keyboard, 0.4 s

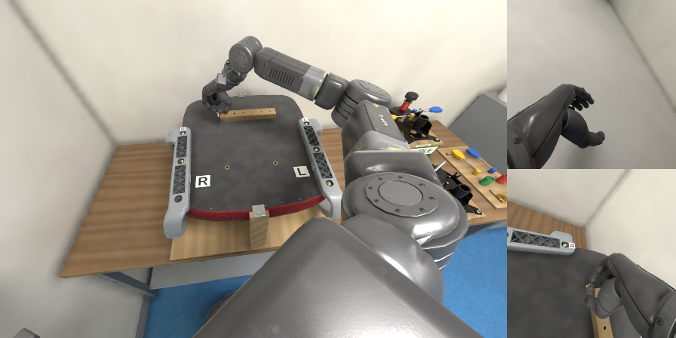R -120 396 574, 0 100 1, -91 -1 42, 0, tips 17 35 106, 19 56 108, 6 44 68, -10 41 61, -21 40 55. L -512 357 66, -59 29 75, 37 93 -6, 60, tips 15 -9 124, 21 -84 125, 4 -84 125, -13 -85 121, -28 -87 109. Base. Head -43 50. Camera 709, 0 77 64, 100 0 0

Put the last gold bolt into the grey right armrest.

R> a21 r1 s86 q12 x1 thumb 0 1 0 index 1 -1 -1 middle 0 0 -1 ring -1 1 -1 little 0 1 -1 L> x1
